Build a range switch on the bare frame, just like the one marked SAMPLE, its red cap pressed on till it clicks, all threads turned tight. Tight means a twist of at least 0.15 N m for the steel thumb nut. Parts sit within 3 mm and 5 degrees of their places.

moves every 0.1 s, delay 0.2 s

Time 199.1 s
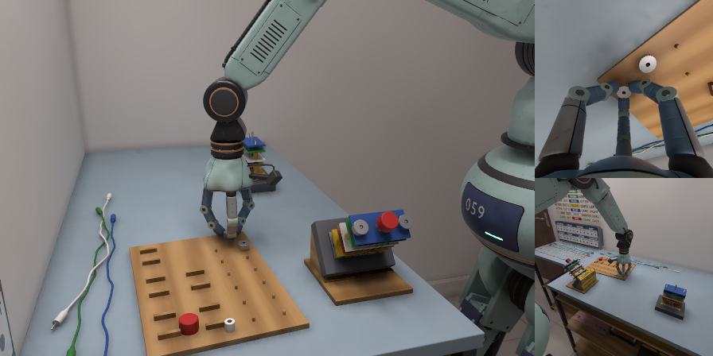C518 R482594455499600500427499432016t500484646i514508646m486508646e542469455

R504476523500497499500
R506478540500495500500
R508478552500494500500
R508477556500493500500
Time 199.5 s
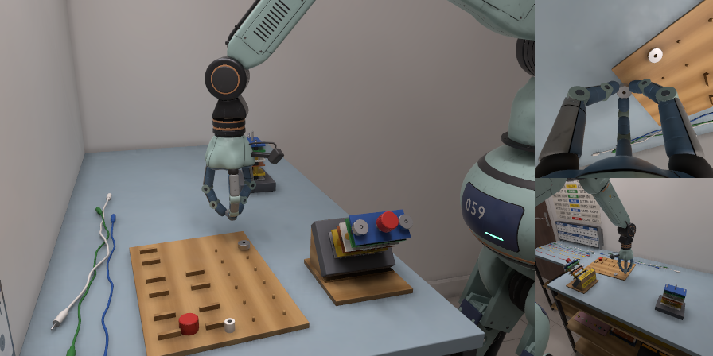C518 R483585463500600500429500430017t500484646i515508647m486508646e545463458

R508476557500493500500
R509477557500493500500
R508477558500493500500
R508476557501493500500
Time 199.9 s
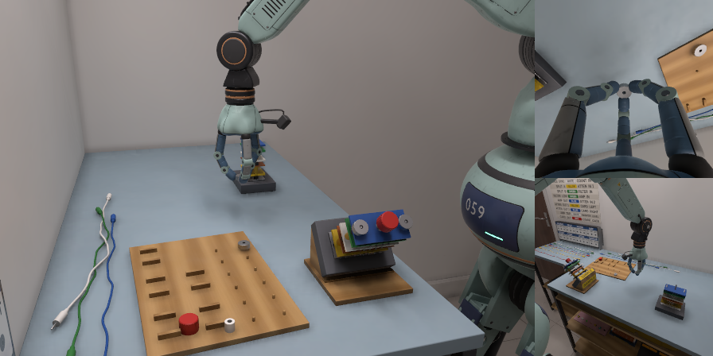C518 R487575488499600499436499423017t500484646i514508647m486508646e551456471

R509476558501493500500
R509477557500493500500
R508479553500494500500
R506485544501495500500
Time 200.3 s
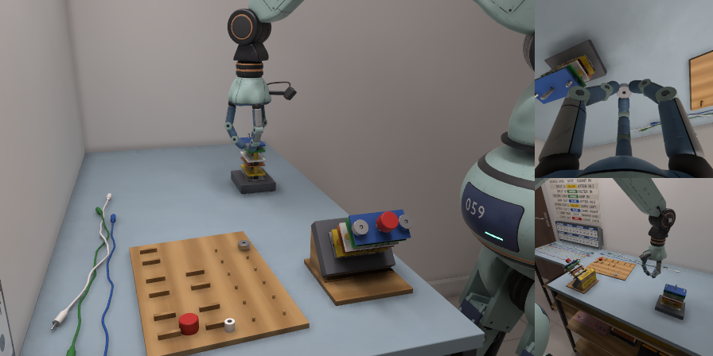C518 R491563517499600499446498416017t500484646i514508647m486508646e557453486

R504498531501496500500
R503509517
R501509507
hold
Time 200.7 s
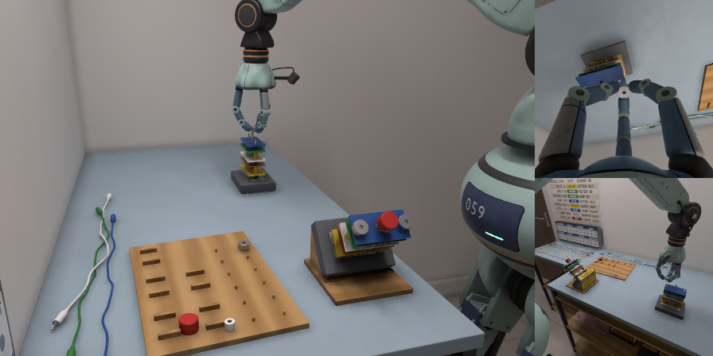C518 R493561531499600499451499413017t500484646i514508647m486508646e559455493

hold
hold
R500503500500499499500
R500507500499499498500
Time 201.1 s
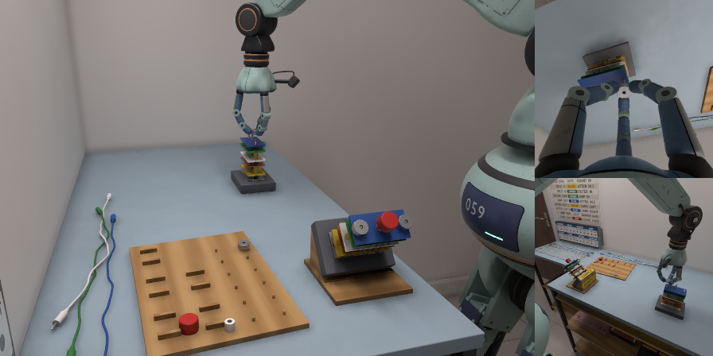C518 R493562531499600500451499413017t500484646i514508647m486508646e558456493

R499509500
R499508500
R500508500
R501508500
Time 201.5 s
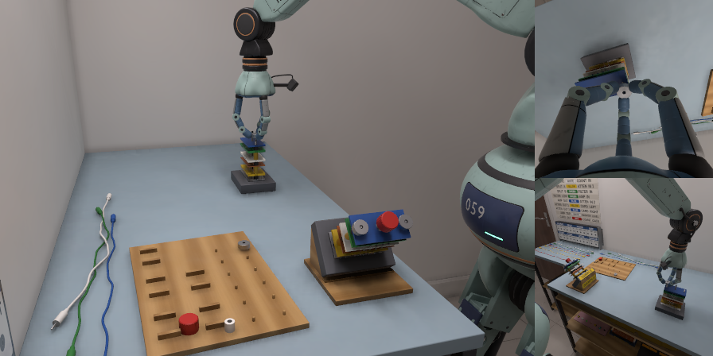C518 R493565531501600499452499412017t500484646i514508647m486508646e557458494

R500505500
R500502500
hold
hold
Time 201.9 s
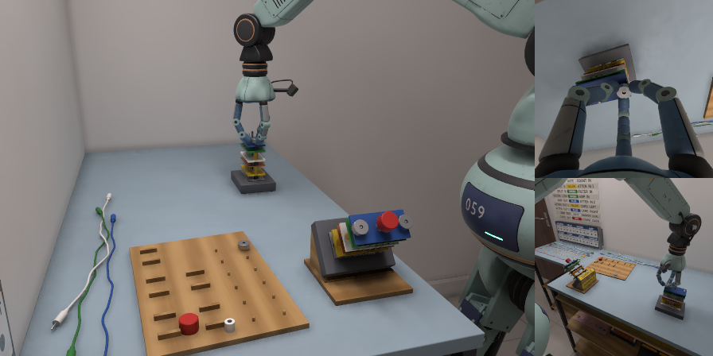C518 R493567531500600499452499412017t500484646i514508646m486508646e556460494

Rt500503499i496498498m504498498
Rt500499500i499500500m501500500
Rt500498500i502501500m498501500
Rt500496500i503502500m497502500
hold
Rt500499500i502501500
Rt500499500i502501500m499501500
hold
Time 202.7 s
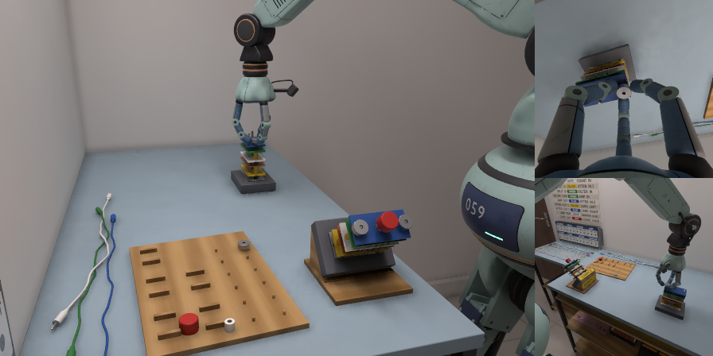C518 R493568531501600499452499412024t500480646i517510647m483510646e556460494

R500498500
R500494500501500500500m499500500
R501491500
R501491499501500501500t500499500
R500493500501500501500
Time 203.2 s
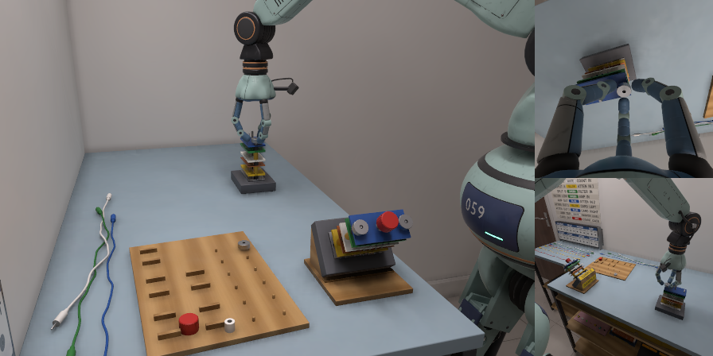C518 R493566531500600499452500412026t500479646i518511647m482510646e557459494

hold
hold
hold
Rt500510500i496497500m504498500
hold
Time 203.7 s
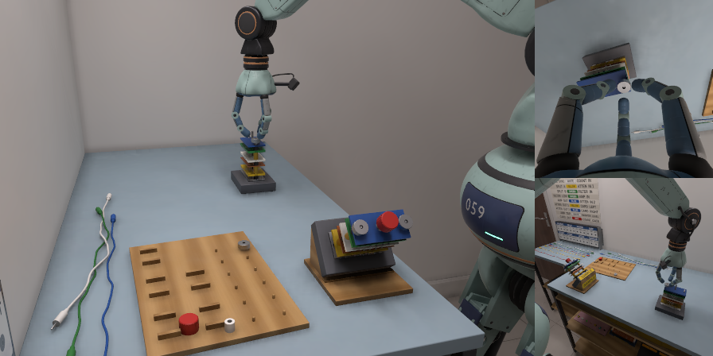C518 R493563531500600500452500412027t500478646i519511647m481510646e558457493

Rt500504500i496497500m504498500
Rt500503500i495497500m504498500
Ri495498500m504498500
Rt500501500i499499499m501499499
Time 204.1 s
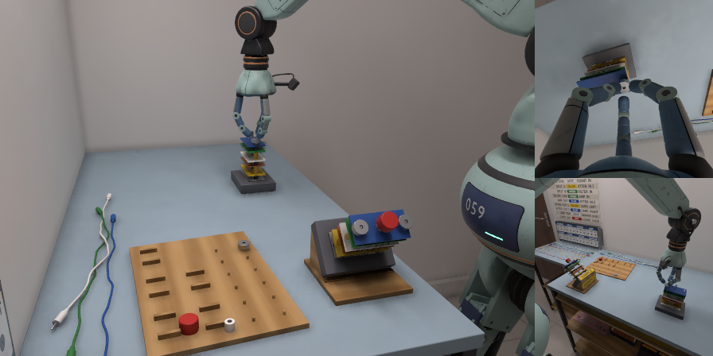C518 R493563531500600500452500412015t500486646i514508647m486508647e558457493

Rt500504498i494497497m506497497
Rt500499500i499500500m501500500
R500502500t500503499i495497499m504498499
R500506500t500506497i492495496m507496496
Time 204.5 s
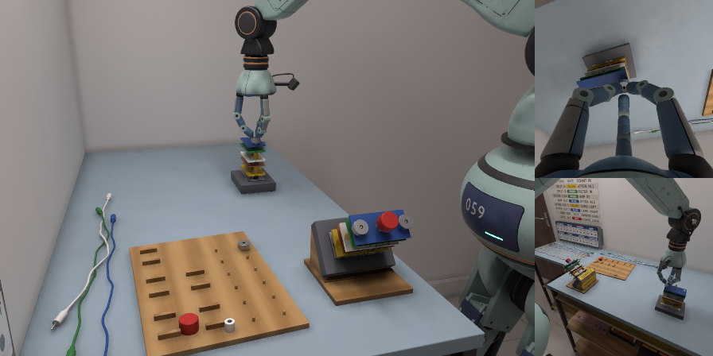C518 R493563531500600500452500412006t500489645i509506645m490506645e558457493

R500507500500512500500t500509495i489493493m511493493
R500503500500534500500t500497502i503502502m498501502
R500503499500549500500t500496503
R500502498500554500500
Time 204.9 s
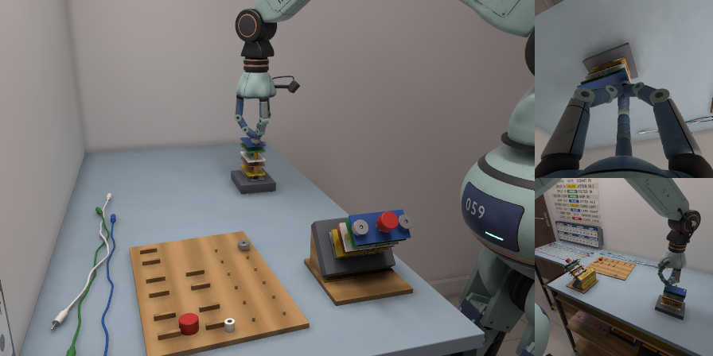C518 R493565532499600501440500420000t500492644i506503644m493503643e557457493

R500503499499554500500t500498501i504504502
R500503500499554500500i504504502m497502502
R500503500499554500500i505505503m496501502
R500503499499554500500m495501503
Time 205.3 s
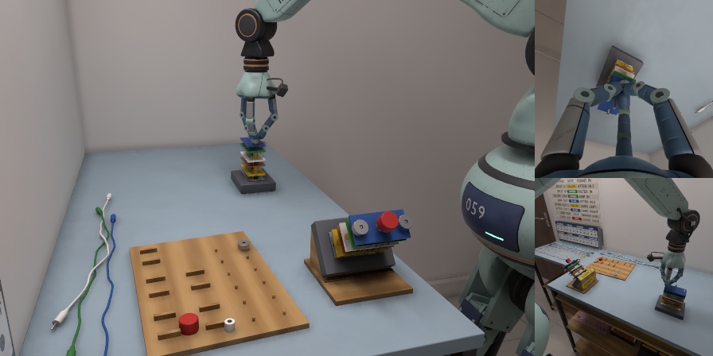C518 R493565531499600501401499487004t500488647i508503645m492505645e557457493

R500503499499555500500
R501504500500555499500i505505503m494501503
R501504500500555499500i505505503
R501504500499554500500m493501503
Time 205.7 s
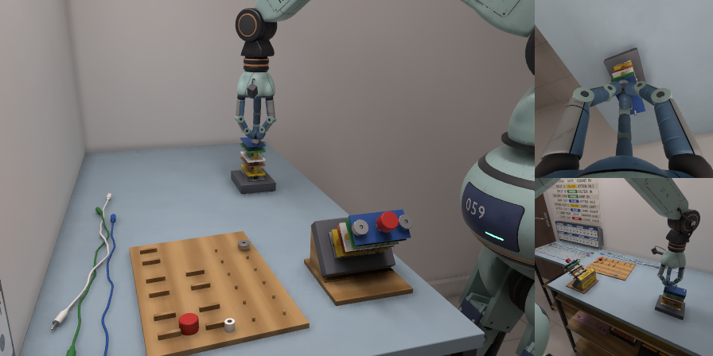C518 R493565531499600501429499571006t500488647i509505646m492506646e557457493

R500504500499554500500i505505503
R500504500500554500500m492500503
R501504500500555500500
R501504500499554500500i506505503
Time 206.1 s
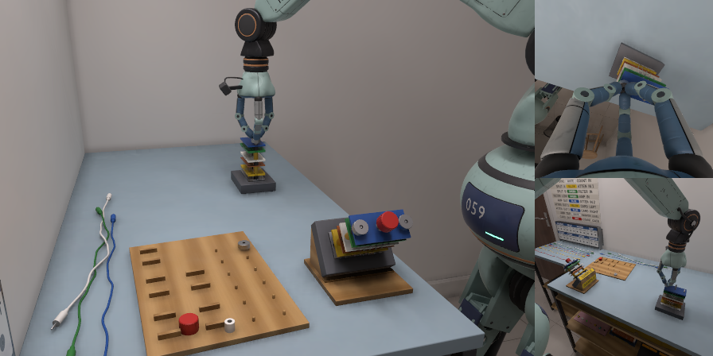C518 R493565531499600501493499600006t500488647i509505646m492506646e557457493

R501504500499553500500m491500504
R501504500500554500500i506505504
R500504499500554500500
R500504499499553500500i499499499m491502504
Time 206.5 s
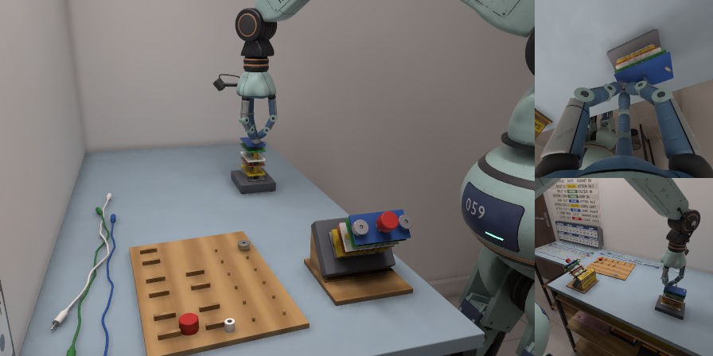C518 R493565532499600501568500573008t500488647i512507647m491505646e557457493

R500505499499554500500i496496498
R500505499499555500500m490502504
R500503499500543500500i497498499
R500500499500520500500i499499499
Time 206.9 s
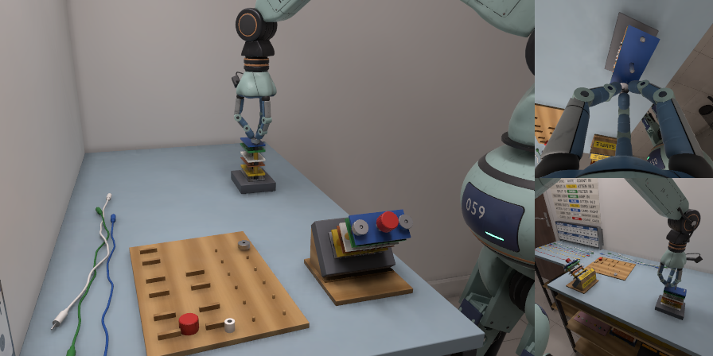C518 R493564531499600501599501490008t500488647i512507648m491506646e557457493

R499499499500493500500
R499499499500466500500
R500499500500451500500m504500498
R501499500500446500500m507499497
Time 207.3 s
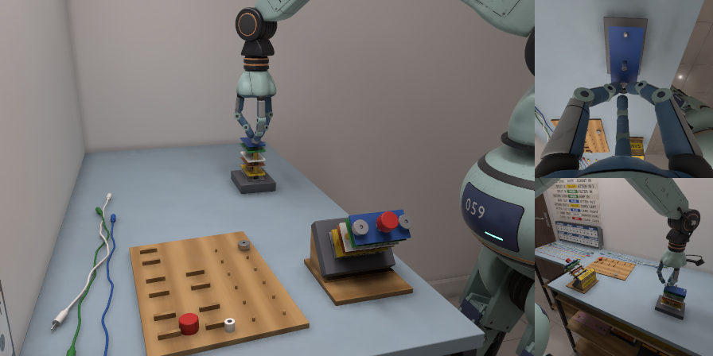C518 R493564531499600501599501487013t500488647i510506647m483507650e558457493

R500500500501445500500m507499497
R500500500501446500500
R500500500500445500500
R500500500500444500500
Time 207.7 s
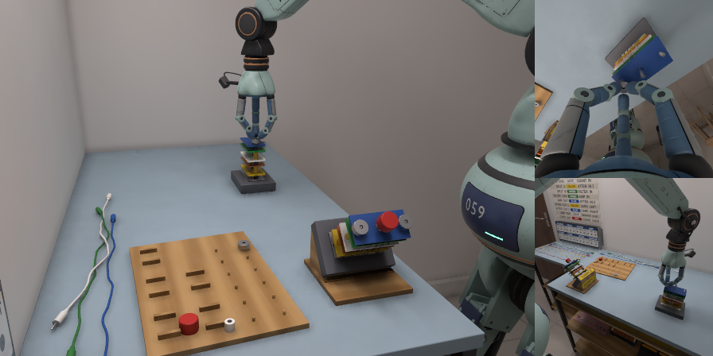C518 R493564531499600501571500571009t500488647i511506647m489506647e558457493

R500500500500445500500
R500500500500445499500
R500500500500445500500
R500500500500446500500
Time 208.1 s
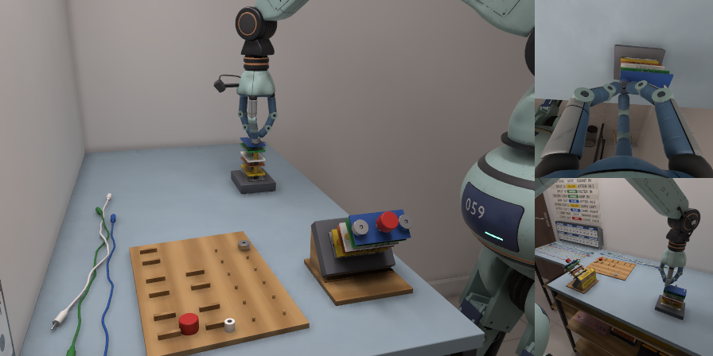C518 R493564531499600501504499600009t500488647i511506647m489506647e558457493

R500500500501446500500
R500500500501445500500
R500500500500445500500
R500500500500446500500
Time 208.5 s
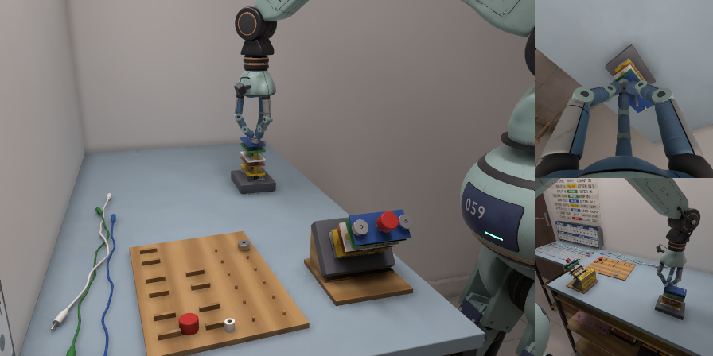C518 R493564531499600501422499563009t500488647i511506647m489506647e558456493

R500501500500445500500
R500500500500445499500
R500500500501446499500
R500500500501445500500
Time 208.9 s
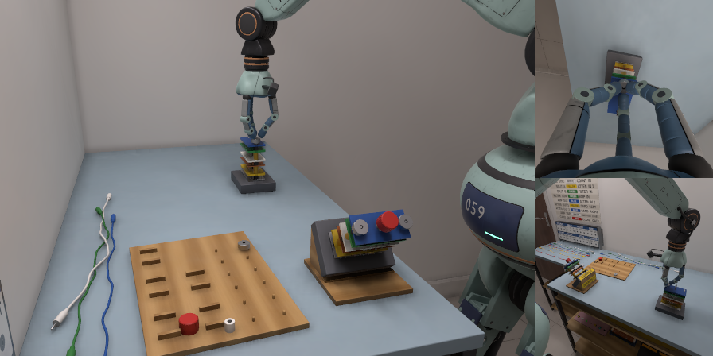C518 R493564531499600501400499495009t500488647i511506647m489506647e558457493

R500500500500445500500
R500500500500446500500
R500500500500446500500
R500500500500446500500
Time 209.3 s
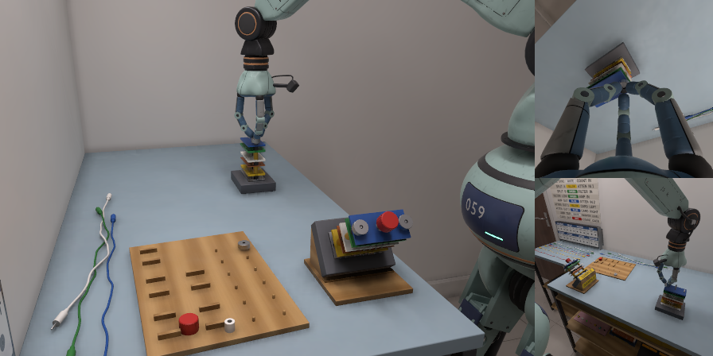C518 R493564531500600501437500423009t500488647i511506647m489506647e558457493

R500500500500445500500
R500500500501446500500
R500501500501445500500
R500502500500445500500
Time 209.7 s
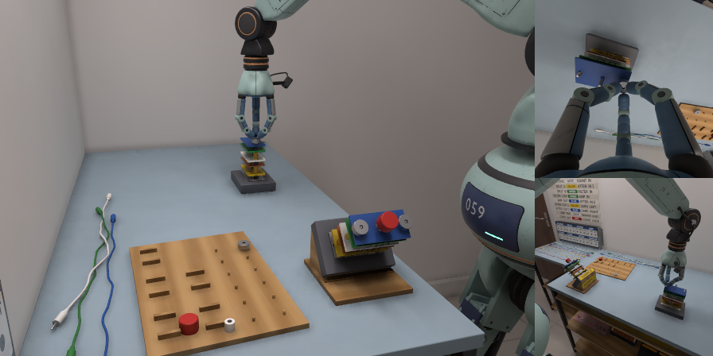C518 R493564531499600500514501401009t500488647i511506647m489506647e558457493

R500503500500457500500
R500501500500480500500
hold
R500500500
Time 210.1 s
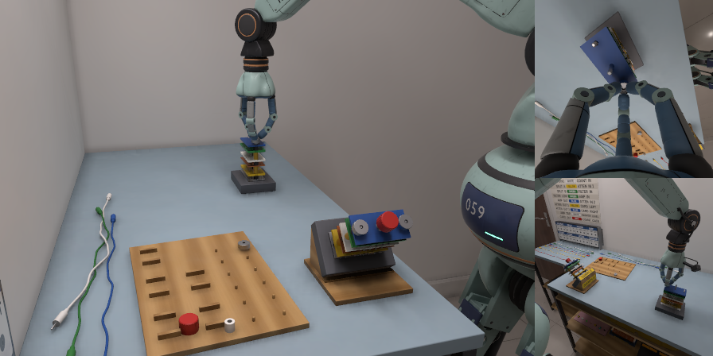C518 R493565531500600501574501432009t500488647i511506647m489506647e557457493

hold
R500502500
R500503500
R500503500500513500500
R500504500500535500500
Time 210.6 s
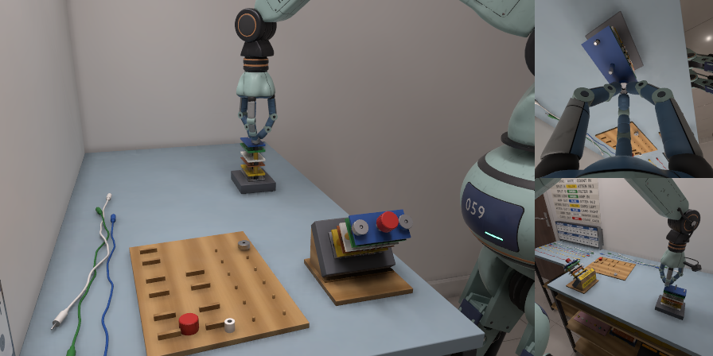C518 R493565531500600501575501433009t500488647i511506647m489506647e557457493

R500503500500549500500i499501500
R500503500500554500500
R500503500500556500500m500498500
R500503500499556500500
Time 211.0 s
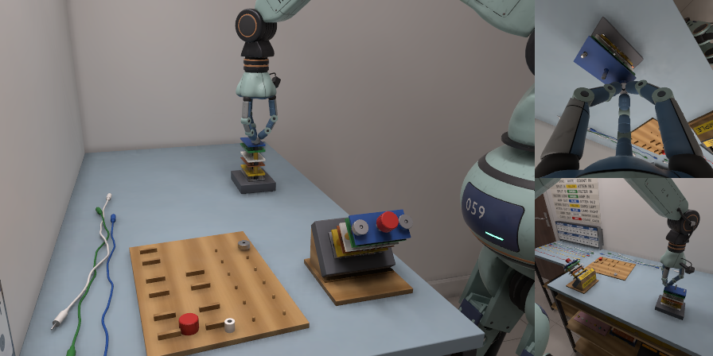C518 R493565531499600501539501408009t500488647i511505646m489507647e557457493

R500503500499555500500
R500503501500555500500t500501500
R500503501500556499500i498502501m501498500
R500503500499556500500
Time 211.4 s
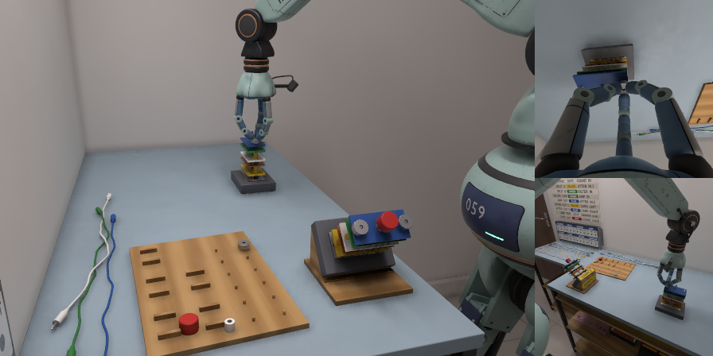C518 R493565531499600501458500409009t500488647i511505646m489507647e557457493

R500504500499555500500m501497500
R501504501500555500500
R501504501500556500500
R501504500499556500500i498503500
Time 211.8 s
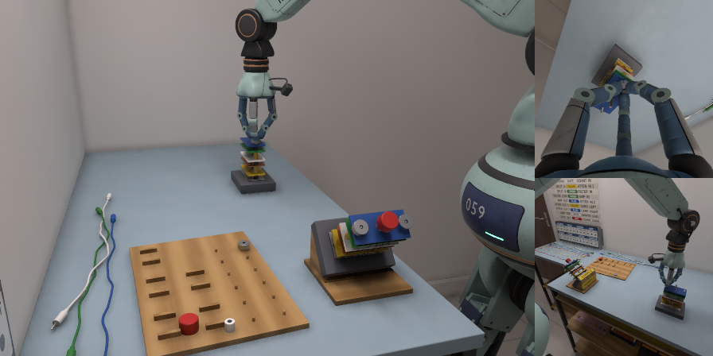C518 R493565531499600501402499479008t500488647i511505647m489507647e557457493

R501504500499556500500m501497499
R501504500499556499500i498503499
R500504500499556499500t500499499
R500504500500556500500m501496499
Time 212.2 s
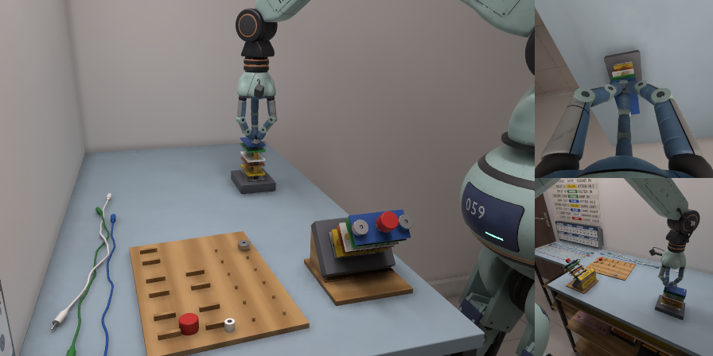C518 R493565531499600501419498559008t500489647i511506647m490507647e557457493

R501504500500556500500t500499500
R501503499499556500500
R500503499499555500500t500501499i498497498m503497498
R500503499499555500500t500504498i495494497m506496497
